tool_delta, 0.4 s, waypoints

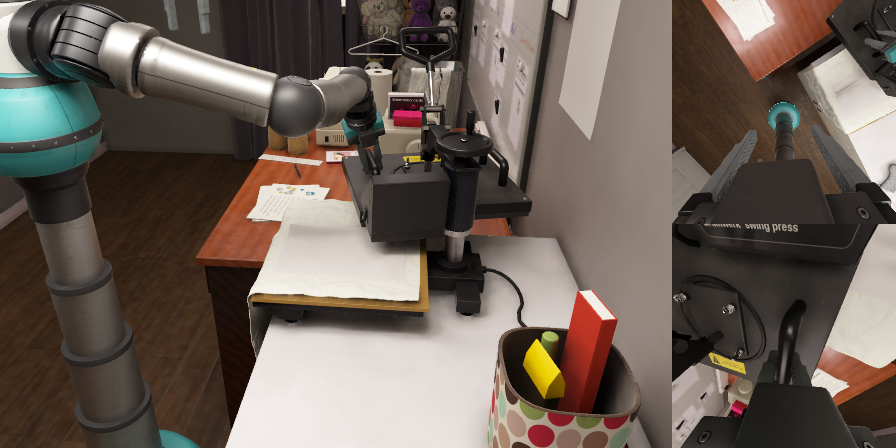R 76 476 1156, 20 90 39, -96 26 -11, 19. L -299 174 1178, 0 100 0, 84 0 -55, 80. Camera 1583, -1 47 88, 100 1 0

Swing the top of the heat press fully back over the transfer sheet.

R562574450483487456482 L498499500500500500500
